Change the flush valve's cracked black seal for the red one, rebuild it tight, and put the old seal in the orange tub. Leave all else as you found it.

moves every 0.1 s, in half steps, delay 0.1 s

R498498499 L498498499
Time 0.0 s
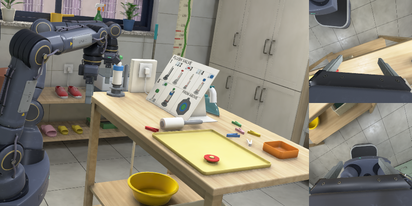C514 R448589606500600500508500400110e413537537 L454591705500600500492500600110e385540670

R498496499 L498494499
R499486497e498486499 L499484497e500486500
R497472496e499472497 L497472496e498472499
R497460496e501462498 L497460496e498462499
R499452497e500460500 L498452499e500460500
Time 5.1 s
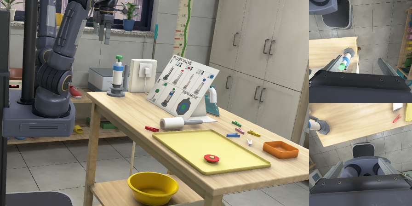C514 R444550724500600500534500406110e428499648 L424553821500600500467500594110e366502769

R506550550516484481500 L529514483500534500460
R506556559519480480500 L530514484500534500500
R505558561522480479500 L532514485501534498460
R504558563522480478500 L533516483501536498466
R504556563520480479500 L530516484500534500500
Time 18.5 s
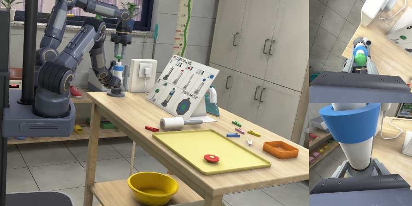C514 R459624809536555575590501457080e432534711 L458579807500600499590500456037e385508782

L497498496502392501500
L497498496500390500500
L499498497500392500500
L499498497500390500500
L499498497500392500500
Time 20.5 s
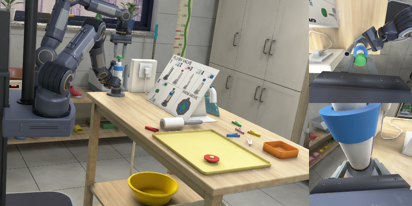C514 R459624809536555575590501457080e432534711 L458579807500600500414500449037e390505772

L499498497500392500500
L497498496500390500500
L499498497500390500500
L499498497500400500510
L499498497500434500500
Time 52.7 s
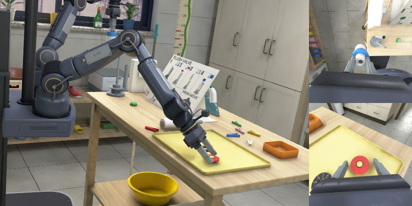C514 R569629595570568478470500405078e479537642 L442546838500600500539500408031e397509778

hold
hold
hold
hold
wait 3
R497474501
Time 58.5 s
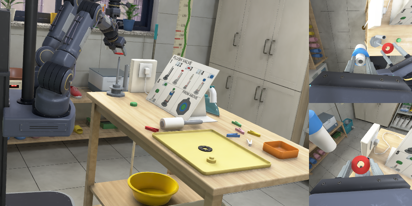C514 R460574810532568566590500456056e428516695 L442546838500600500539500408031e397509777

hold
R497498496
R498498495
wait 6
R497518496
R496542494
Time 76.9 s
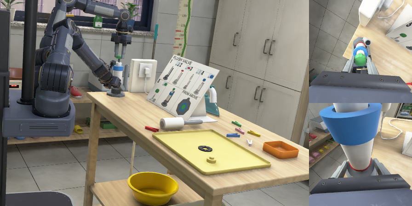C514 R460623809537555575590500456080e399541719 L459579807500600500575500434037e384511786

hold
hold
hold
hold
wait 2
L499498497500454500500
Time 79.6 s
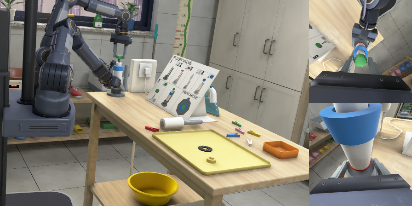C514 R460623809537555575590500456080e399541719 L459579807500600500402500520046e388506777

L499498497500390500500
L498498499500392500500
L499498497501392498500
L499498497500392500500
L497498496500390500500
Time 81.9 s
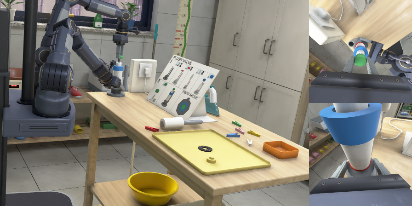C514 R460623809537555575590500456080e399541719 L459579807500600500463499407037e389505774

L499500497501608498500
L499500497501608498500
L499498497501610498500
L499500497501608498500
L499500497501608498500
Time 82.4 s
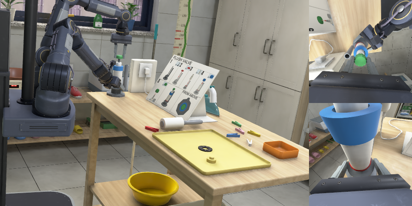C514 R460623809537555575590500456080e399541719 L459579807500600500401500484037e388506776

L499500497501608498500
L499500497498610499500
L499500497498612499500
L499500497498608499500
L499500497498610499500e492508516
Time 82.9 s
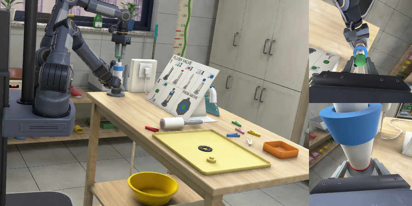C514 R460623809537555575590500456080e399541719 L459579807500600500435500576037e387507778

L499500497498608499500
L499500497498608499500
L499500497500608500500
L499500497500608500500
L499500497498608499500
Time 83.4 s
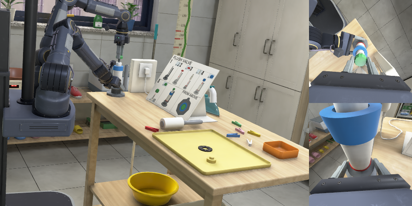C514 R460623809537555575590500456080e399541719 L459580807500600500533500594037e386508781

L499500497500610500500
L499500497500610500500
L499500497500608500500
L499500497500610500500
L499500497500608500500
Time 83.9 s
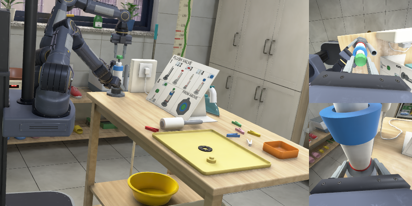C514 R460623809537555575590500456080e399541719 L459580807500600500598500520037e384509784

L499500497500610500500
L499500497500608500500
L499500497500604500510
L499500497500564500500
L499500497500524500500
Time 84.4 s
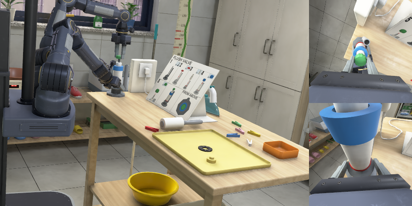C514 R460623809537555575590500456080e399541719 L459580807500600500570500428037e384511786

hold
L499498497
hold
hold
hold
L499498497500454500500
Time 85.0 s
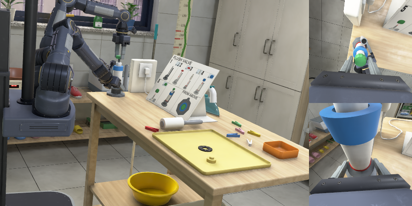C514 R460623809537555575590500456080e399541719 L459580807500600499562500421047e384511787

L499498497500408500500
L499498497502392501500
L498498499502390501500e503498495
L499498497500390500500
L498498499500390500500
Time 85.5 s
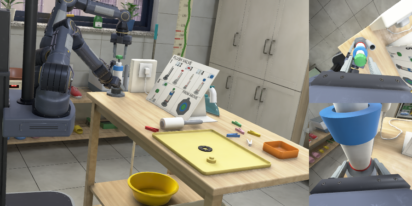C514 R460623809537555575590500456080e399541719 L459580807500600500600500494047e384510785

L499498497500388500500
L499498497500390500500
L499498497500392500500
L499498497500392500500
L499498497500392500500
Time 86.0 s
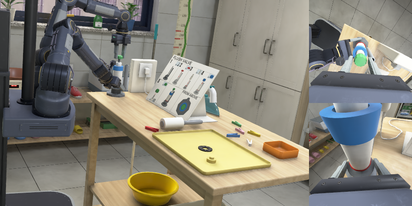C514 R460623809537555575590500456080e399541719 L459580807500600500555500584047e385509782

L497498496500392500500
L499498497500388500500
L499498497500392500500
L499498497500390500500
L499498497500392500500
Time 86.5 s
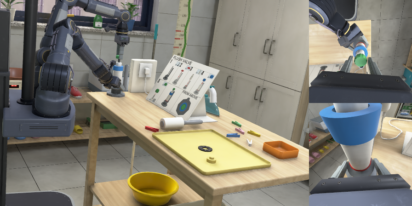C514 R460623809537555575590500456080e399541719 L459580807500600500456500590047e386507779

L499498497500392500500
L499498497500390500500
L499498497500394500500
L499498497500392500500
L499498497500392500500
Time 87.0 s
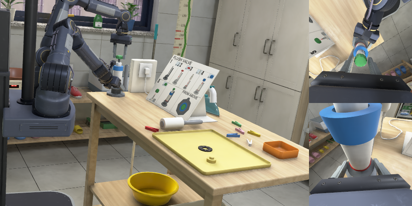C514 R460623809537555575590500456080e399541719 L459580807500600500400500508047e388506777

L499498497500392500500e503500499
L499498497500390500500
L498498499500390500500
L499498497500390500500
L499498497500392500500
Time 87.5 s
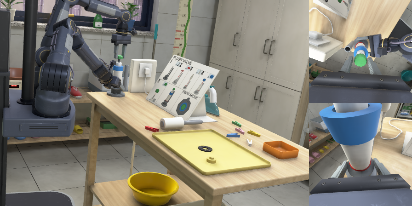C514 R460623809537555575590500456080e399541719 L459580807500600500442500419047e389506775

L499498497500392500500
L499498497500400500500
L499498497500436500500
hold
hold
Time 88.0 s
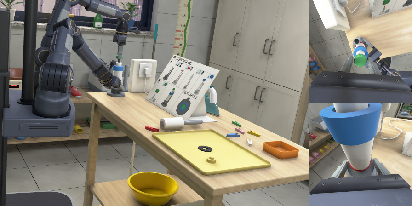C514 R460623809537555575590500456080e399541719 L459580807500600499518499402047e390505773

L497498496503500499479
hold
L498498499500500500500
hold
hold
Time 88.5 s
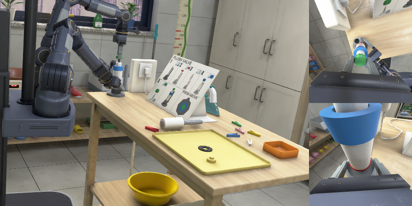C514 R460623809537555575590500456080e399541719 L459580807500600500518500402037e390505772

L499498497
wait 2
L499498497500546500500
L499498497500592500500
L499498497500608500500
L499498497500610500500
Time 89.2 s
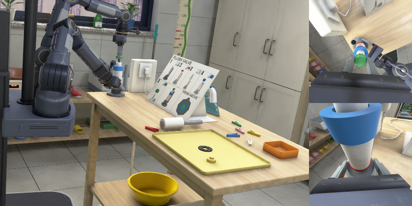C514 R460623809537555575590500456080e399541719 L459580807500600500484500401036e390505773

L499498497500608500500
L499498497500610500500
L499498497500612500500
L499498497500610500500
L499498497500610500500
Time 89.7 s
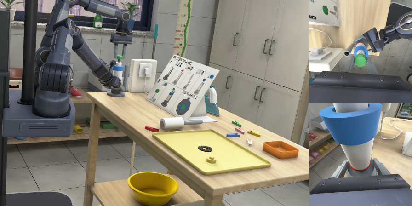C514 R460623809537555575590500456080e399541719 L459580807500600500407500463036e388506776

L499498497500608500500
L499498497501610498500
L499498497501610498500
L499498497500610500500
L499498497500610500500
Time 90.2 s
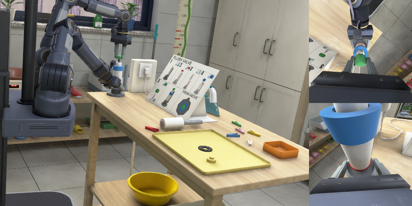C514 R460623809537555575590500456080e399541719 L459580807500600500421500561036e387507778

L499498497501608498500e493506514
L499498497500608500500
L499498497500610500500
L499498497500608500500
L499498497500610500500
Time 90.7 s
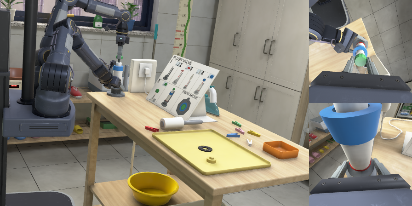C514 R460623809537555575590500456080e399541719 L459580807500600500512500599036e386508781

L499498497500608500500
L499498497500610500500
L499498497500612500500
L499498497500608500500
L499498497500610500500
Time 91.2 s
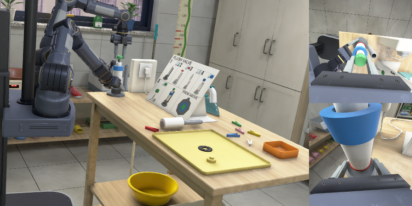C514 R460623809537555575590500456080e399541719 L459580807500600500592500540036e385509783

L499498497500608500500
L499498497500608500500
L499500497500608500500
L499500497500602500510
L499498497500564500500e495508513
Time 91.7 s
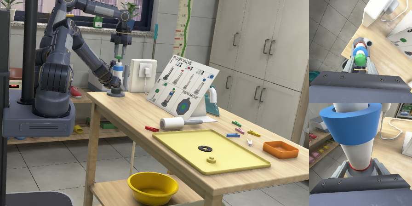C514 R460623809537555575590500456080e399541719 L459580807500600500582500442036e384511786

L499498497500520500500
hold
L499498497500500500500
hold
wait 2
L499498497500458500500
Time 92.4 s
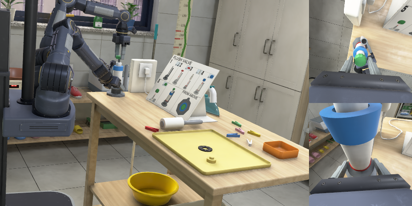C514 R460623809537555575590500456080e399541719 L459580807500600500562500421046e383512787

L499498497500418500500
L499498497500404500500
L496498498500404500500
L496498498500400500500
L499498497500402500500
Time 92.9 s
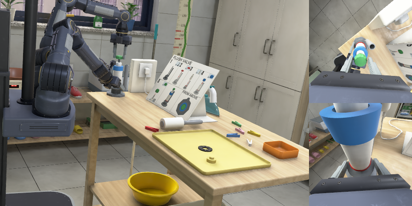C514 R460623809537555575590500456080e399541719 L458580807500600500599500487046e384510785

L499498497500402500500
L499498497502404501500
L499498497500404500500
L499498497500404500500
L499498497500402500500
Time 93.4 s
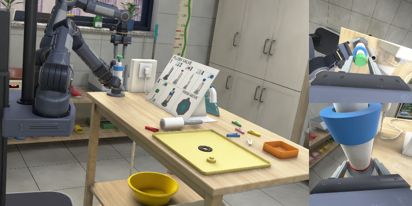C514 R460623809537555575590500456080e399541719 L459580807500600500570500571046e385509783

L499498497500402500500
L499498497500404500500
L499498497500408500500
L499498497500442500500
hold
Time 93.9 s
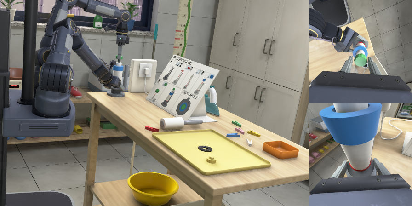C514 R460623809537555575590500456080e399541719 L459580807500600500491500600046e386508780

L499498497500498500500
L499498497500500500480
hold
hold
hold
hold
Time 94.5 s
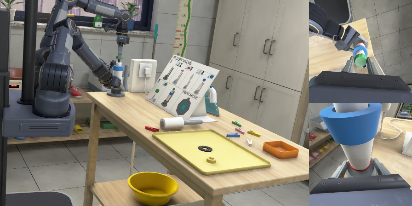C514 R460623809537555575590500456080e399541719 L459580807500600500487500599037e386507780

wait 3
L499498497500540500500
L499498497500580500500
L499498497500594500500
L499498497500594500500
L499498497500594500500
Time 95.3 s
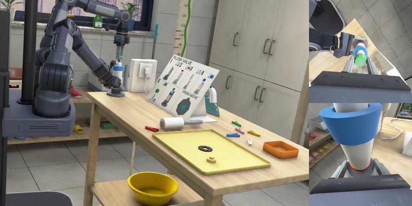C514 R460623809537555575590500456080e399541719 L459580807500600500535500594037e386508781

L499498497501596498500e493508514
L499498497501594498500
L499498497500594500500
L499498497500594500500
L499498497501596498500
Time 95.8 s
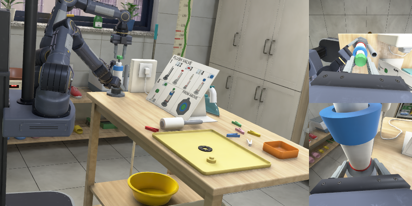C514 R460623809537555575590500456080e399541719 L459580807500600500595500532037e385510784

L499498497501596498500
L499498497500592500500
L497500496500562500500
L499498497500524500500
hold
